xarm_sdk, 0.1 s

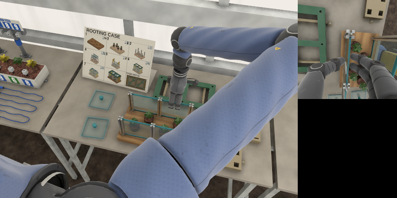R 741 -264 175, -9 0 -100, -100 -3 9, 13, tips 0 -19 176, 15 17 178, -15 17 178. Base. Camera 31 -343 1111, 59 17 -79, 27 -96 -1
arm.set_servo_cartesian([740.8, -264.4, 174.6, 174.8, 0.4, -88.1])
arm.set_gripper_position(75)
arm.move_thumb(0.0, -18.7, 176.2)
arm.move_index(15.2, 17.3, 178.5)
arm.move_middle(-15.2, 17.3, 177.7)
base.move(0.0, 0.0, 0.0)

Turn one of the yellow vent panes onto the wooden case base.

arm.set_servo_cartesian([740.4, -264.7, 191.9, 174.8, 0.4, -88.1])
arm.set_gripper_position(81)
arm.move_thumb(0.0, -18.9, 176.2)
arm.move_index(15.2, 17.7, 178.4)
arm.move_middle(-15.2, 17.7, 177.5)
